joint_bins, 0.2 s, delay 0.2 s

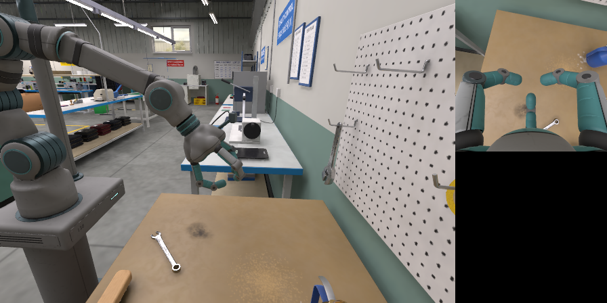R joints -4 -26 48 93 1 28 113, 619 -24 189, 61 5 -79, -25 -93 -25, 41, tips 0 -30 161, 26 15 161, -27 15 161. Camera 636 -570 467, -6 94 -34, 100 7 1

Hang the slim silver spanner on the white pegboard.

135 120 125 140 127 146 143 58 128 128 128 128 128 128 128 128 128
